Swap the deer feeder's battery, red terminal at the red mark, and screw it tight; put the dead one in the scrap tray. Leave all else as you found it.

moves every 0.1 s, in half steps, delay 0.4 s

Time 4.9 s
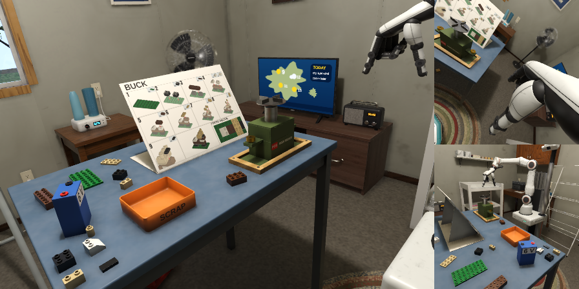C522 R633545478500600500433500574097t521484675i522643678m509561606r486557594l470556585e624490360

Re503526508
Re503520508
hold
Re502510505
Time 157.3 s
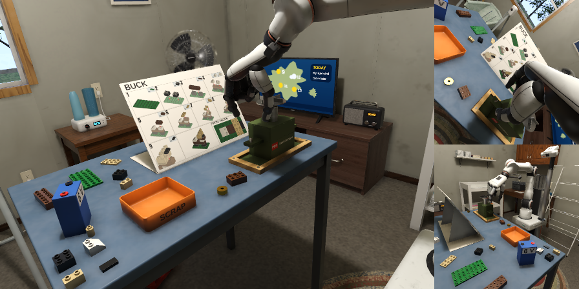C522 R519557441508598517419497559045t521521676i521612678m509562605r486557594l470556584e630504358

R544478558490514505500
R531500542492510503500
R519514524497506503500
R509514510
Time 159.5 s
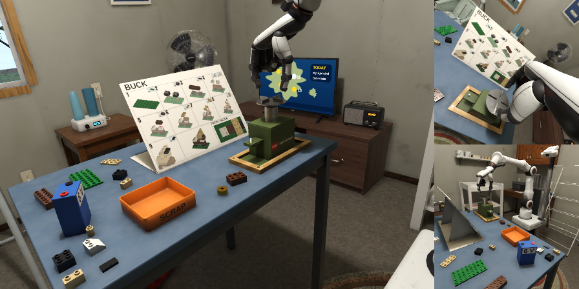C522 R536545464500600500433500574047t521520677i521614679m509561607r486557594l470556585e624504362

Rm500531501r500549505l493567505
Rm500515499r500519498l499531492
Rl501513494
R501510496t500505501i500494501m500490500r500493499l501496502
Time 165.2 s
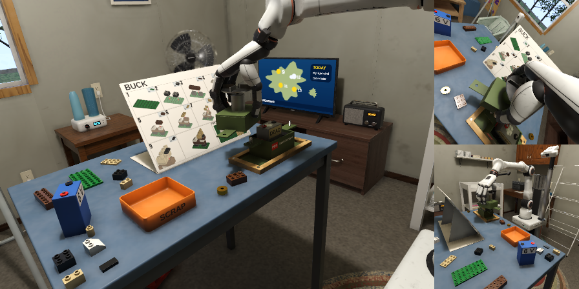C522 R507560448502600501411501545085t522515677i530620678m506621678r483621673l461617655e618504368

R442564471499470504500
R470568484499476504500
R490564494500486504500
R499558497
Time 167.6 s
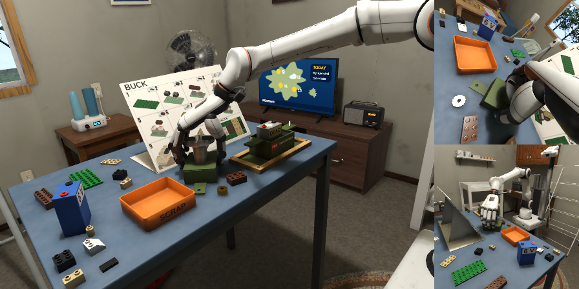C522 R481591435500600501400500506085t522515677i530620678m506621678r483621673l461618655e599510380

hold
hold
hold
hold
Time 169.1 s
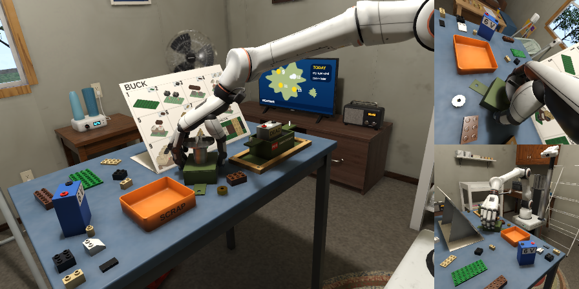C522 R481591435500600501400500506092t522511677i530624678m506625678r482624673l460622655e598510380

R506426500
R517428506498508499500
R533438515498518499500
R562454528500528500500
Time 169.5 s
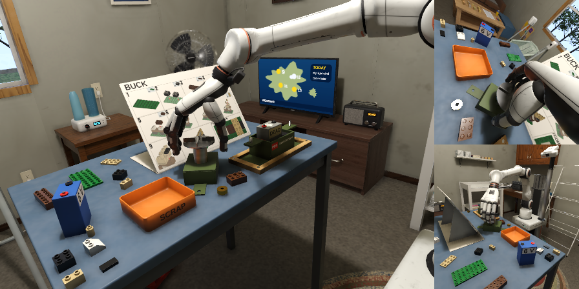C522 R481578435500600501400500506112t521500677i530633678m506633678r482634673l460635652e600509379

R587472542500534500500
R598486546500536500500
R598494546500538500500
R598496546501538498500
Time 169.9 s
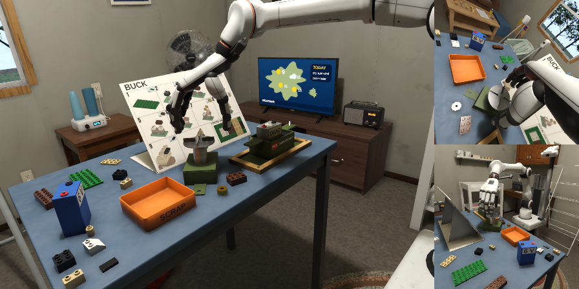C522 R485563437500600500401500515112t521500677i530633678m506633678r482634673l460635652e602508378

R597500548501536498500
R599502549501536498500
R596506545501536496500
R583512540501532496500
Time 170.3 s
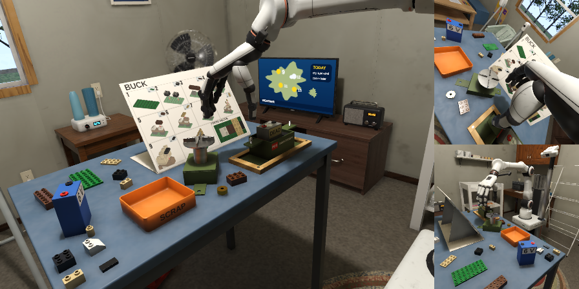C522 R506560447499600500409499542112t521500677i530633678m506633678r482634673l460635652e615505370

R567520532501528496500
R543526521501520496500
R524526511501512498500
R509518505501506498500
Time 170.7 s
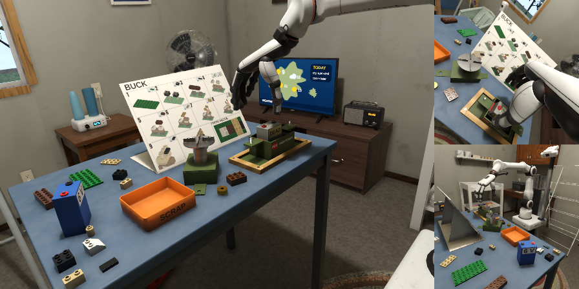C522 R526560457499600500424499565112t521500677i530633678m506633678r482634673l460635652e624504363

R504508501
hold
hold
hold
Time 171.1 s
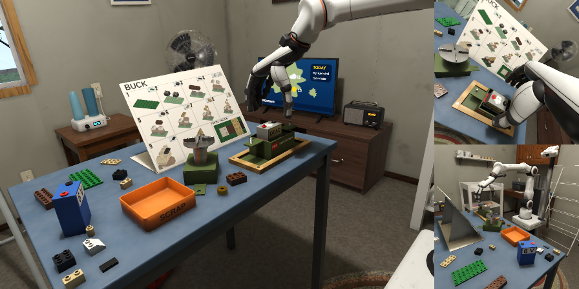C522 R534564461499600500433499574112t521500677i530633678m506633678r482634673l460635652e626504360

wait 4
R500504500
hold
hold
hold
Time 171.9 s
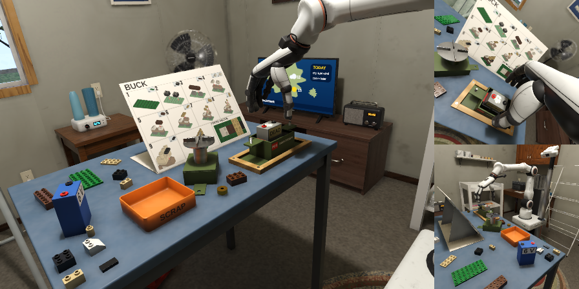C522 R534564461500600501433499575112t521500677i530633678m506633678r482634673l460635652e627504360

hold
Rt500498500i500502501m500501500r500498500
Rt500493500i501508501m501505500r500476497l502490503
Rt500489499i503508500m502511500r501437472l505455501
Rt500488499i503509499m503513500r503430437l510424471
Ri502508499m502510500r503459432l507438438
Ri501505499r502489461l503474441
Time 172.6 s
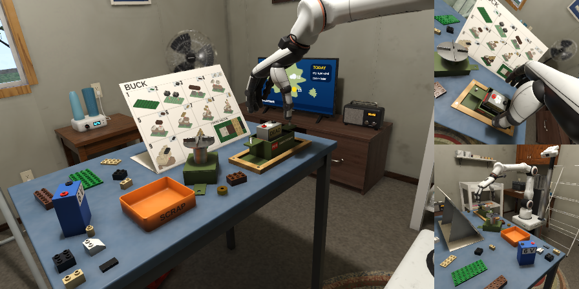C522 R534565461500600501433499575112t521500677i530633678m506633678r482634673l460635652e626504360

Rt501499500l500500470
Rr500500497l500502489
R502504501t500507501i500498500m500498499r500501494l501501494
R502514501t500512501i500492500m500492499
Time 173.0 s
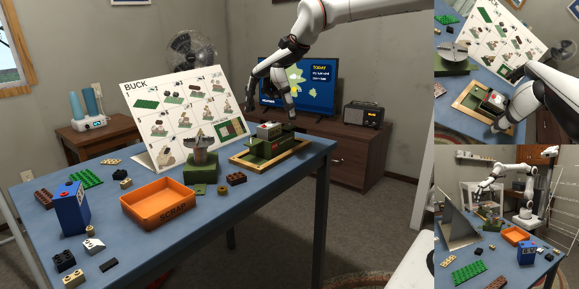C522 R534565461500600501434499575137t521485675i533647678m509647678r485557610l470555620e626504360

R501528503498500499500t500512501i500490500m500488500
R501536503t500512500m500487500
R501540503t500512500i500492499m500487500
R504538501t500512500i500490500m500488500
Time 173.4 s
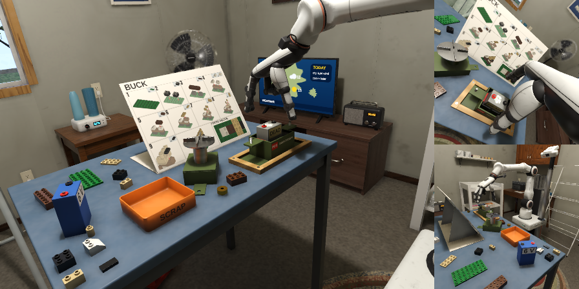C522 R534565461500600501433499575137t522487676i533645678m509648678r486557596l469555586e626504360

R502536501t500513500i500489500m500488501
R502530501t500511500i500488500m500488500
R501524498t500510500i500489500m500488500
R503514499t500507500i500489500m500495500
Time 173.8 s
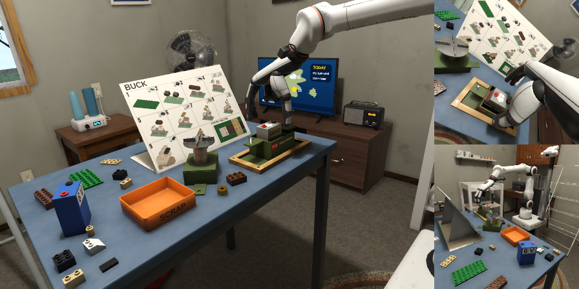C522 R534571462500600500433501575107t522504677i533633678m509632677r486557594l470555585e626504361

Rt500502500i500495500m500495500
Rt500502500i500496500m500496500
Rm500498500
Rt500510499i500494499m500495499r500500497l500501497
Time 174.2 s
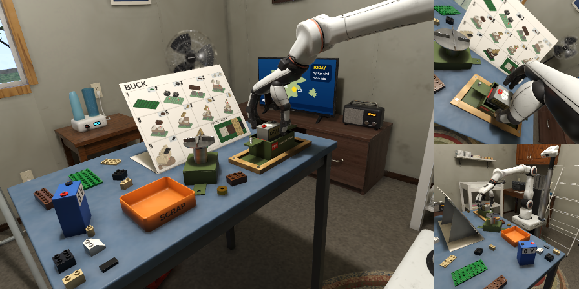C522 R534577462500600500433500575080t521517677i533619678m508617678r486557594l470555585e625504361

Rt500502500i500498500m500499500r500500499l500501500
Rt500498500i500501500r500500501l500500501
hold
Rt500502500i500497500m501497500
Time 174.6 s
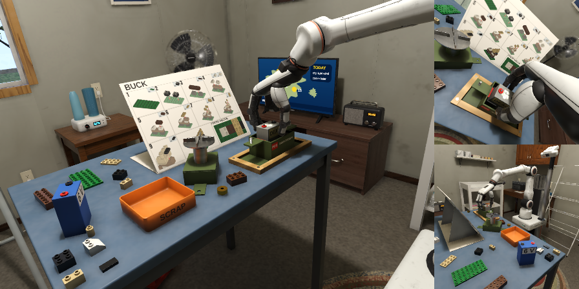C522 R534578462500600500433500575067t522522677i533610678m508610678r486557594l470555585e625504361

Rt500505500i500495500m501495500
Ri500495500m500495500
Rt500504500i500495500m500495500
Rt500504500i500495500m500495500
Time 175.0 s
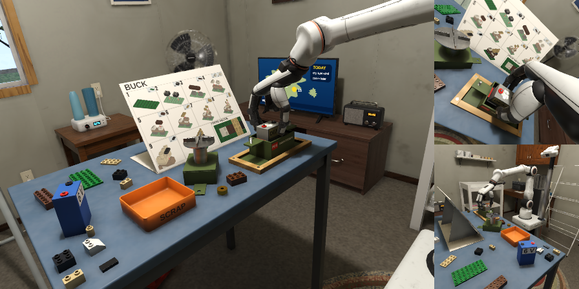C522 R534578462500600500433500575064t521524676i533609678m508609678r486557594l470555585e625504361

Ri500495500m500495500
Rt500504500i501500500m500499500
Rt500504500i500501500m500501500
Rt500504500i500501500
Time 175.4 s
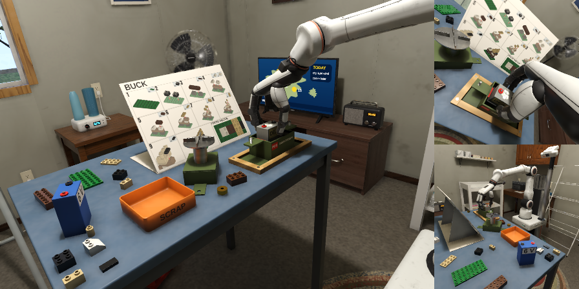C522 R534578462500600500433500575053t522529677i533603678m509603678r486557594l470555585e625504361

Rt500504500
Rt500504499i500497499m500497499
Rt501515496i499491498m499491497r500500496l501501497
Rt502526493i499485497m499486496l501501496
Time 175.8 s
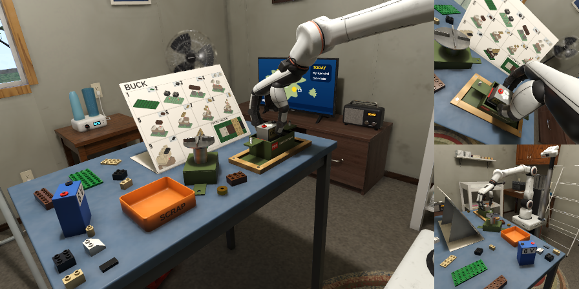C522 R534578462500600500433500575046t522534677i534601678m509601678r486557594l470555585e625504361

Rt502529491i498484496m499485495r500500496
R500498500t502529491r500500496l501501496
R500488500r500500496
R502474501r500501496l501501497
R503458499r500501496l500501497
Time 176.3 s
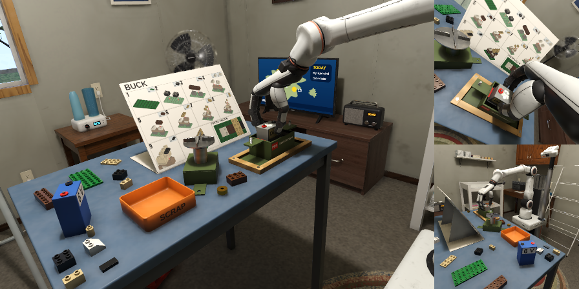C522 R534578462500600500433500575042t522537676i534599678m509600677r486557591l470556582e625504361

R503452499
R501440498r499501496l500501497
R500436500
R500444500r500501497l500501497
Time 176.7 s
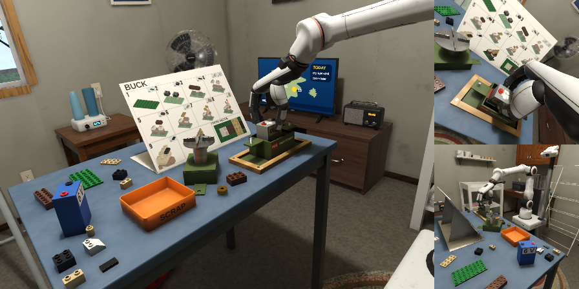C522 R534575462500600500433501575041t521537676i533599678m508599677r486558585l470558577e625504361

R503464499r500502498
R503482499
hold
hold
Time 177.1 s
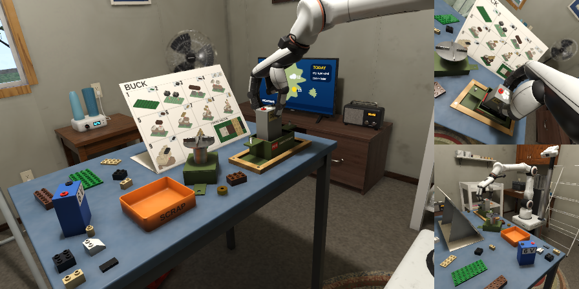C522 R534563462500600500433500575041t521537676i533599678m508599677r486558581l469559574e626504360

R501486498
R501472498
R503460499
R503458499
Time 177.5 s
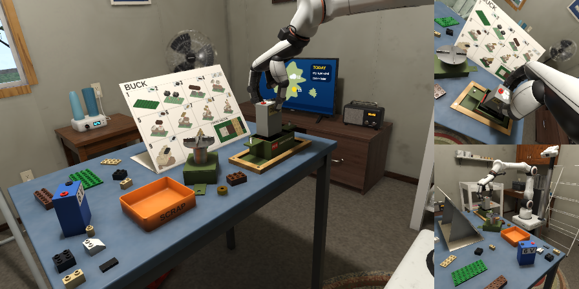C522 R534560462500600500433500575041t521537676i533599678m508599677r486560580l469560572e626504361

R502464501
R502474501
R503486499
hold
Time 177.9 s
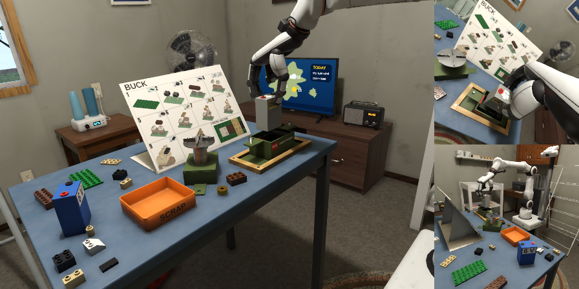C522 R534555462500600500433500575041t521537676i533599678m508599677r486560580l469560572e626504361

hold
hold
B503502500
B513509500
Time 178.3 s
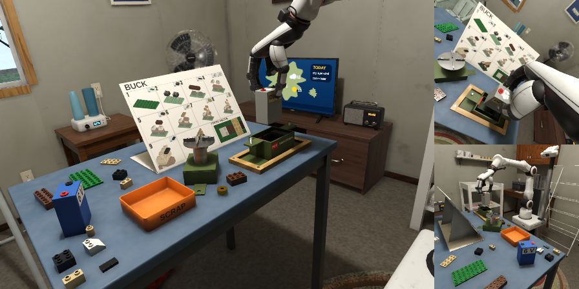C522 R534550462500600500434500575041t521537676i533599678m508599677r486560580l469560572e625504361

B526518500
B538526500
B542530500
B541529500
R501496498 B534524500
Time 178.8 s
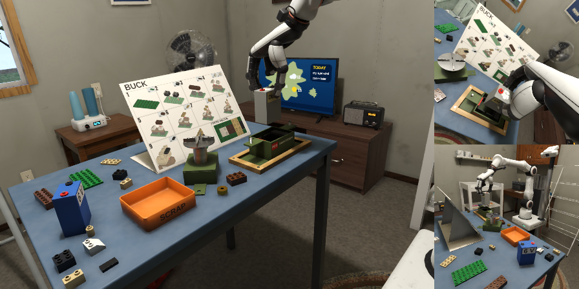C522 R533550462500600500433500575041t521537676i533599678m508599677r486560580l469560572e623504362

B524516500
B510507500
hold
hold
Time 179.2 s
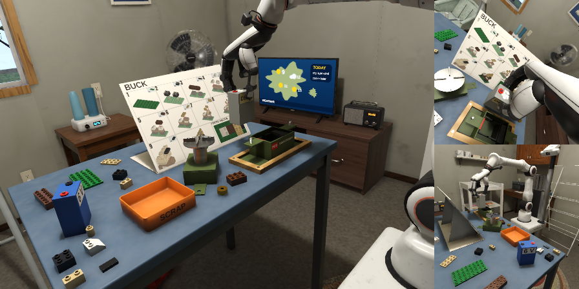C522 R511551467500600500433501575041t521537676i533599678m508599677r486560580l469560572e602504367

hold
hold
hold
hold
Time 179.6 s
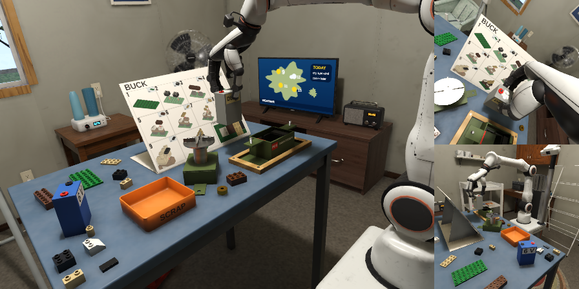C522 R504550469501600500433501575041t521537676i533599678m508599677r486560580l469560572e595504368

R501486487
R497474473
R489470451
R481474433
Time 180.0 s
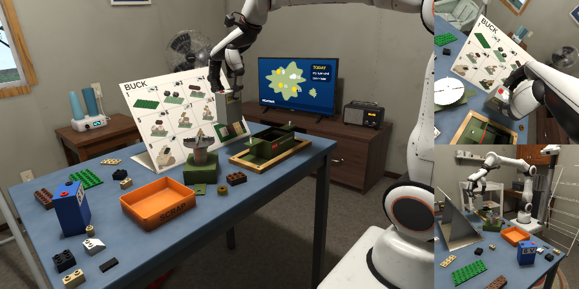C522 R504550469500600500433500575041t521537676i533599678m508599677r486560580l469560572e595504369

R472482416
R465486407
R459492405
R456494408
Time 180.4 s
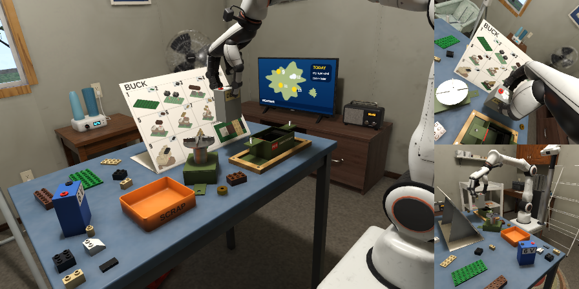C522 R503546464500600500434500575041t521537676i533599678m508599677r486560580l469560572e597504366

R451496410
R447498409497498501500
R445500415
R442502416
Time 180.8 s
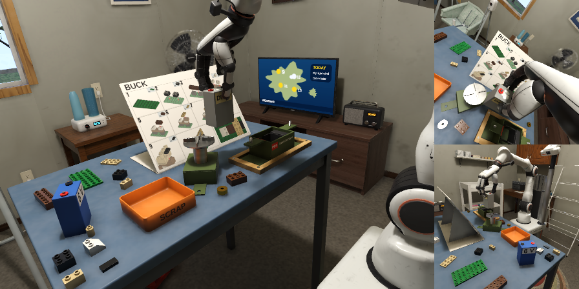C522 R495544445500600501434500575041t521537676i533599678m508599677r486560580l469560572e603504363

R441506419
R438508421
R434514426
R431522429
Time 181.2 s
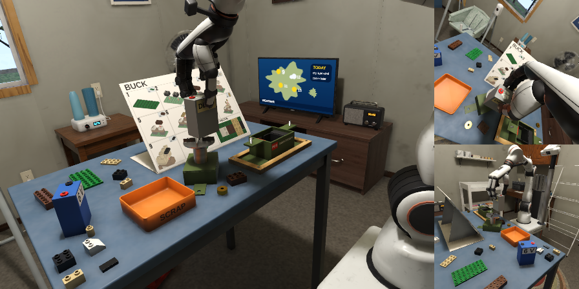C522 R484544425500600501434499575041t521537676i533599678m508599677r486560580l469560572e604504365

R434538438
R440548449
R456556468
R474556484
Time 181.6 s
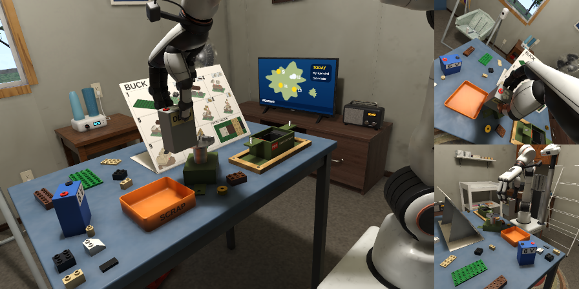C522 R470546408500600501434499575041t521537676i533599678m508599677r486560580l469560572e596504369

R490546494
R496532499
R501512503
hold
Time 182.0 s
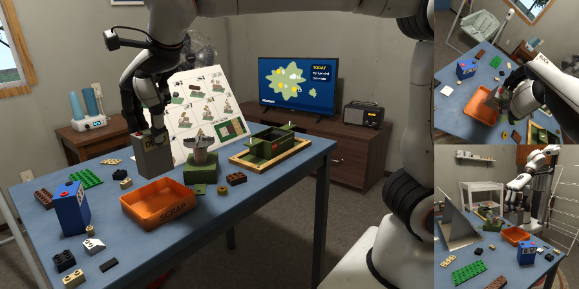C522 R457556397501600501433500575041t521537676i533599678m508599677r486560580l469560572e586504369

R504496501
hold
hold
hold
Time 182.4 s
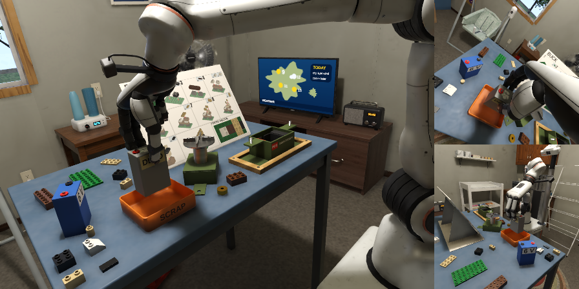C522 R455564395500600500433500574041t521537676i533599678m508599677r486560580l469560572e585504369

hold
hold
R504496501
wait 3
R505510508
R508526514500498500500
R506542511
R503546503
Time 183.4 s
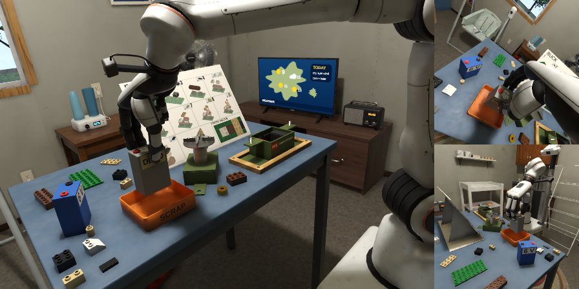C522 R455564396500600500433500574041t521537676i533599678m508599677r486560580l469560572e585504369

R502540501
R502528501
R504512501
R504502501
